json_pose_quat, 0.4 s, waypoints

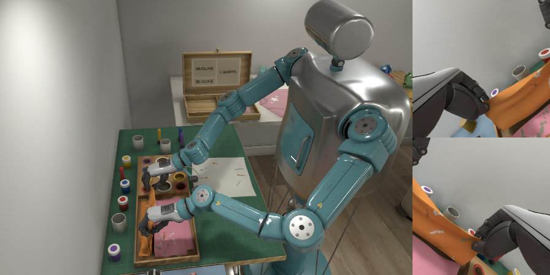R 644 -12 872, 38 -1 -93, 93 0 38, 0, tips 15 37 123, 21 52 125, 5 51 125. L 645 190 885, 38 0 -93, -93 0 -38, 0, tips 15 -41 122, 21 -55 125, 4 -55 124. Base. Camera 598 814 1696, -15 -80 -59, -99 15 4
{"right": {"position": [0.644, -0.012, 0.872], "rotation": [0.138, 0.694, 0.694, 0.133], "gripper": 0.000, "thumb": [0.015, 0.037, 0.123], "index": [0.021, 0.052, 0.125], "middle": [0.005, 0.051, 0.125]}, "left": {"position": [0.645, 0.190, 0.885], "rotation": [0.136, -0.694, 0.694, -0.135], "gripper": 0.000, "thumb": [0.015, -0.041, 0.122], "index": [0.021, -0.055, 0.125], "middle": [0.004, -0.055, 0.124]}, "base": [0.000, 0.000, 0.000]}

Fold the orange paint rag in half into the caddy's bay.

{"right": {"position": [0.652, -0.012, 0.875], "thumb": [0.015, 0.043, 0.122], "index": [0.020, 0.047, 0.123], "middle": [0.005, 0.049, 0.124]}, "left": {"position": [0.652, 0.190, 0.883], "thumb": [0.016, -0.044, 0.121], "index": [0.021, -0.052, 0.123]}}
